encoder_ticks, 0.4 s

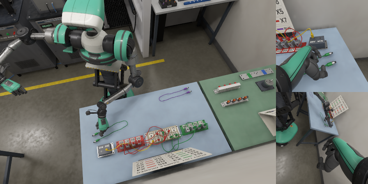R joints 81 89 -85 79 129 -82 -96, 387 -498 1082, 10 -1 -100, 18 98 1, 15, tips 17 26 107, 17 68 108, 6 43 74, -10 40 66, -21 39 59. L joints 12 17 -35 99 -14 -66 93, 513 83 892, 33 -38 -87, -76 -65 -1, 17, tips 17 -25 106, 17 -70 108, 6 -43 74, -10 -40 66, -21 -39 60. Torso joints 383. Base. Camera 701 467 2021, -46 -13 -88, -21 98 -3
2969,3065,1083,2946,3513,1118,950,15,17,26,107,17,68,108,6,43,74,-10,40,66,-21,39,59,2184,2236,1645,3180,1892,1301,3101,17,17,-25,106,17,-70,108,6,-43,74,-10,-40,66,-21,-39,60,383,0,0,2048

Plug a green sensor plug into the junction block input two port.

2969,3066,1084,2948,3512,1118,952,15,17,26,107,17,68,108,6,43,74,-10,40,66,-21,39,59,2223,2182,1610,3059,1846,1343,3153,17,17,-24,107,17,-70,107,6,-43,74,-10,-40,66,-21,-39,60,382,0,0,2048
